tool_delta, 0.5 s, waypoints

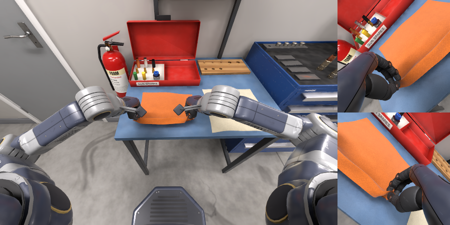R 95 435 318, 0 100 0, -20 0 98, 0, tips 17 45 122, 24 57 125, 7 52 123, -10 43 56, -22 42 51. L -142 436 313, 0 100 0, -21 0 -98, 0, tips 16 -44 122, 24 -55 124, 6 -53 123, -11 -43 56, -22 -42 51. Base. Head 0 52. Camera 1340, 0 79 61, 100 0 0

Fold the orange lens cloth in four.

R499504493t501519491i497487495m499492496r500500500l500500500 L499495493500500500500t502480490i497512495m499508496r500500500l500500500 B500500500
